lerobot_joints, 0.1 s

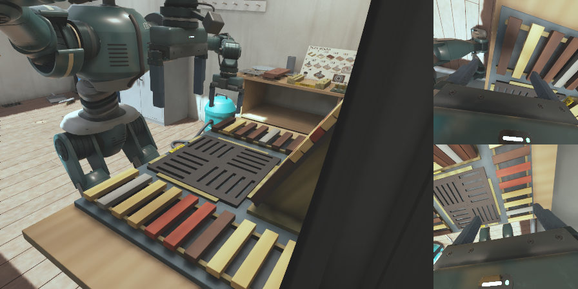R joints 117 41 -101 86 -70 98 -135, 494 -219 290, 0 0 -100, 0 -100 0, 110. L joints 68 75 -71 133 -93 89 -31, 321 264 108, 0 -8 -100, 100 2 -1, 110. Torso joints 383. Base. Camera 827 -626 436, -46 77 -43, 84 54 6
{"right_j1.pos": 117.1, "right_j2.pos": 40.6, "right_j3.pos": -101.0, "right_j4.pos": 86.4, "right_j5.pos": -70.0, "right_j6.pos": 98.2, "right_j7.pos": -134.7, "right_grip.pos": 100, "left_j1.pos": 68.0, "left_j2.pos": 74.5, "left_j3.pos": -71.1, "left_j4.pos": 133.4, "left_j5.pos": -93.3, "left_j6.pos": 88.6, "left_j7.pos": -30.8, "left_grip.pos": 100, "t1.pos": 383.1, "forward.pos": 0.0, "left.pos": 0.0, "turn_left.pos": 0.0}

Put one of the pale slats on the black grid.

{"right_j1.pos": 117.2, "right_j2.pos": 40.6, "right_j3.pos": -101.0, "right_j4.pos": 86.4, "right_j5.pos": -70.0, "right_j6.pos": 98.2, "right_j7.pos": -134.7, "right_grip.pos": 100, "left_j1.pos": 68.1, "left_j2.pos": 74.8, "left_j3.pos": -71.6, "left_j4.pos": 133.7, "left_j5.pos": -95.9, "left_j6.pos": 90.9, "left_j7.pos": -31.7, "left_grip.pos": 100, "t1.pos": 383.2, "forward.pos": -0.1, "left.pos": -0.1, "turn_left.pos": 0.0}
